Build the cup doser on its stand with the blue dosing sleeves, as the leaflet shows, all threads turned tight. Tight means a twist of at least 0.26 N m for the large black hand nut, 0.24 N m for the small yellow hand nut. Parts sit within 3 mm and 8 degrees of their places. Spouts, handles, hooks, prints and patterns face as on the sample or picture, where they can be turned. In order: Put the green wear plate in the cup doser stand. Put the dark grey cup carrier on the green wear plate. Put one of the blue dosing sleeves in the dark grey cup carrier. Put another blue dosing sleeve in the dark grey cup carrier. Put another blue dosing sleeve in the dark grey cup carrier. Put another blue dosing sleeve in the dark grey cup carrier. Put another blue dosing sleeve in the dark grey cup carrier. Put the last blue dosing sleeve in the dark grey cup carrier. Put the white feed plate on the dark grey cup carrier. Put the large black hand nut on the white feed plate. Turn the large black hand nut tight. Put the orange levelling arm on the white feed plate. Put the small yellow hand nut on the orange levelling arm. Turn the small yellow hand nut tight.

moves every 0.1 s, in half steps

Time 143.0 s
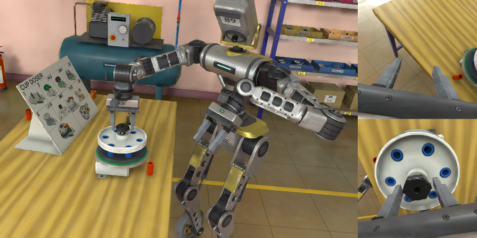C526 R462650527500600501401500487058e472611596 L531630478447574459439500579060e629608488

R500500500498394499500
R500500500500396500500
R500500500500396500500
R500500500500396500500
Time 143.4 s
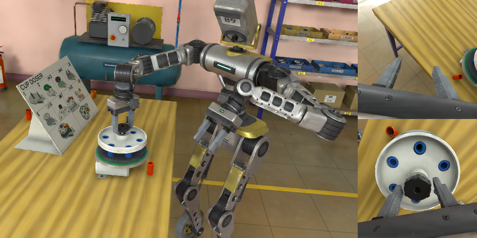C526 R462650527500600500431500428058e471609597 L531630478447574459439500579060e629608488

R498500499500396500500
R500500500500396500500
R500500500500396500500e500500500
R500500500500396500500
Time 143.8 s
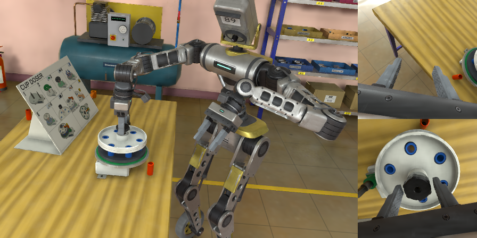C526 R462650527500600500509500400058e470608597 L531630478447574459439500579060e629608488

R500500500500396500500
R500500500500396500500
R500500500500396500500
R500500500500414500500
